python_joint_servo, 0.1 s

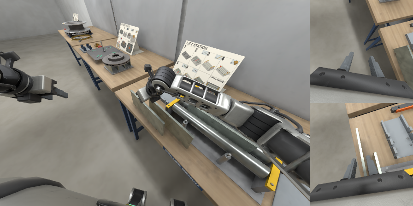R joints 65 5 -73 92 -134 72 31, 472 139 158, 39 46 -80, 76 -65 0, 30. L joints 76 112 -74 134 -109 66 51, 338 454 231, 50 21 -84, 38 -93 0, 46. Torso joints 432. Base. Head 11 46. Camera 119 16 503, 68 14 -72, 20 -98 0
right.servo_j([1.138, 0.088, -1.272, 1.601, -2.331, 1.257, 0.539])
right.gripper.move(0.030)
left.servo_j([1.330, 1.953, -1.288, 2.344, -1.903, 1.159, 0.889])
left.gripper.move(0.046)
torso.move(0.432)
base.move(0.000, 0.000, 0.000)
head.move(0.200, 0.801)

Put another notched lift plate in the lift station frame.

right.servo_j([1.128, 0.090, -1.280, 1.598, -2.340, 1.246, 0.538])
